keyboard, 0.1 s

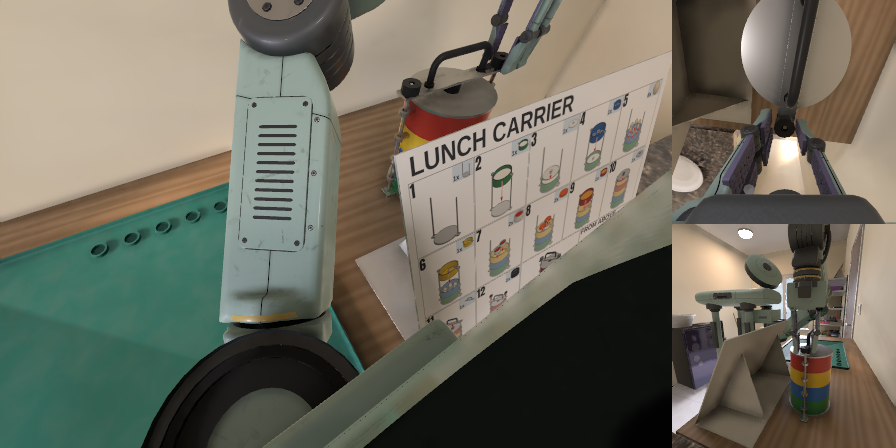R 251 204 456, 0 100 0, -58 0 81, 30. Base. Head -33 55. Camera 437, 0 82 57, 100 0 0

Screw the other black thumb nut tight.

> d1 q12 z10
